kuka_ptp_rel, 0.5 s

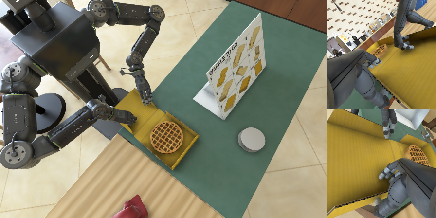R joints 79 46 -98 128 55 -62 48, 396 -72 18, -14 -11 -98, 73 66 -18, 47, tips 6 7 92, 17 61 102, 4 73 98, -10 64 93, -20 53 81. L joints 43 59 -77 139 4 -49 69, 402 71 33, 27 -30 -91, -80 46 -39, 67, tips 7 -8 91, 17 -86 105, 3 -89 105, -10 -90 102, -24 -88 86. Torso joints 647. Base. Camera 796 -167 826, -31 29 -91, 80 59 -8

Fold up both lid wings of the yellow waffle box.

R: PTP_REL {A1 0.07, A2 -0.01, A3 0.05, A4 -0.04, A5 0.16, A6 -0.02, A7 -0.07}
R: GRIP(48.0)
R: SET_index({index_x 0.5, index_y 2.8, index_z 1.1})
R: SET_middle({middle_x 0.0, middle_y 3.4, middle_z 2.2})
R: SET_ring({ring_x 0.0, ring_y 1.0, ring_z 0.9})
R: SET_little({little_x 1.1, little_y 0.4, little_z 1.3})
L: PTP_REL {A1 -3.65, A2 -2.77, A3 -0.24, A4 -0.06, A5 -9.40, A6 -5.12, A7 5.82}
L: GRIP(65.8)
